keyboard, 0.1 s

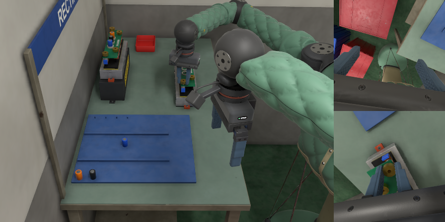R 79 758 1191, 0 100 0, -96 0 28, 22. L 134 507 560, 0 100 0, -21 0 98, 110. Base. Camera 876, 1 61 79, 100 -2 0

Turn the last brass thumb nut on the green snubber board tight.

R> z15
